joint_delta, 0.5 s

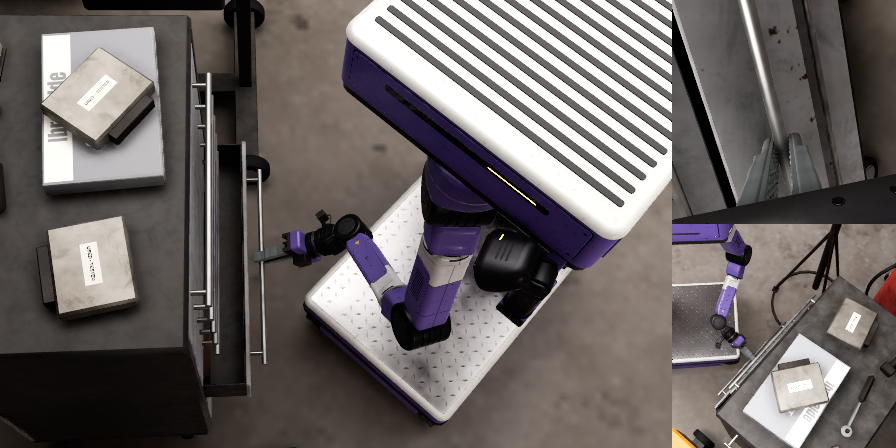R joints 137 -24 -20 89 -124 62 -12, 442 -351 449, 60 -59 -54, -38 38 -84, 13. Torso joints 305. Camera 1012 193 2424, -36 -22 -91, -66 75 8

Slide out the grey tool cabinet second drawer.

R493473678534528647409487 T501
